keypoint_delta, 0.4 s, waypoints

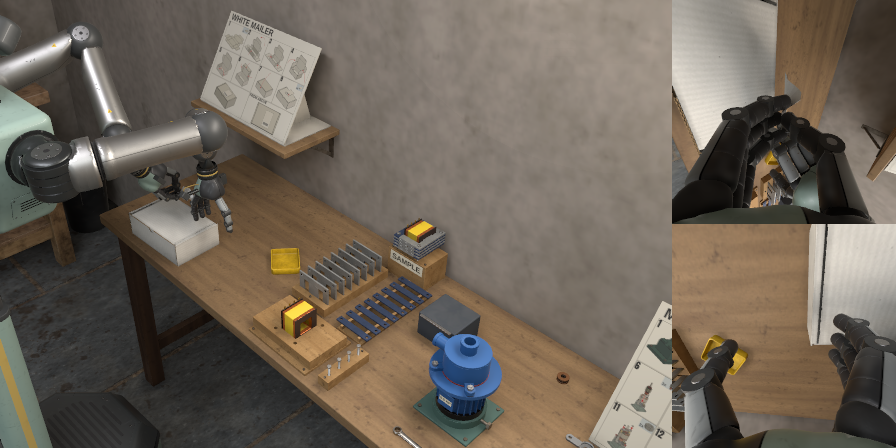R -335 1233 1745, 6 100 -7, -72 10 69, 110, tips 0 -65 145, 23 63 146, 0 63 146, -23 63 147. L -457 1175 1813, 44 76 47, 53 -64 55, 0, tips 0 5 145, 23 -2 144, 0 -9 147, -23 -1 146. Base. Camera 2160, 1 58 81, 100 -2 0

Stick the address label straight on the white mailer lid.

R499500502503500501501500499t500500499i500500500m500500500r500500500 L501500502501497502496503496t500496498i500500500m500511495r500500500 B500501500
